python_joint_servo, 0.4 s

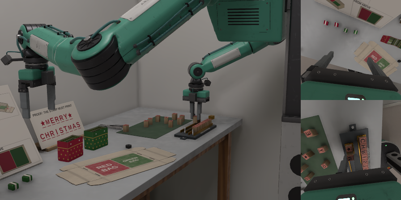R joints -20 62 -16 105 50 -65 123, 334 -488 57, 1 0 -100, -99 17 -1, 20. L joints 41 42 -46 94 56 -98 36, 594 303 234, 0 0 -100, 0 -100 0, 110. Torso joints 828. Base. Camera -117 1284 486, 35 -92 -19, -94 -35 -1
right.servo_j([-0.356, 1.076, -0.273, 1.830, 0.877, -1.126, 2.142])
right.gripper.move(0.020)
left.servo_j([0.720, 0.729, -0.798, 1.644, 0.979, -1.713, 0.628])
left.gripper.move(0.110)
torso.move(0.828)
base.move(0.000, 0.000, 0.000)

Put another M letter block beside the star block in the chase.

right.servo_j([-0.354, 1.073, -0.275, 1.822, 0.876, -1.122, 2.134])
right.gripper.move(0.000)
left.servo_j([0.719, 0.730, -0.798, 1.645, 0.979, -1.713, 0.628])
